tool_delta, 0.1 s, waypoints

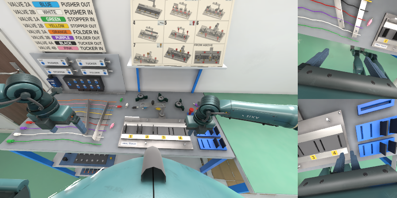R 220 492 258, 0 100 0, 100 0 -3, 18. L -317 377 213, 0 100 0, 100 0 -3, 110. Base. Head 2 44. Camera 564, 0 70 72, 100 0 0

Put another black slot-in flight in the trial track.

R486574501500500501500 L500500500500500500500 B500500500
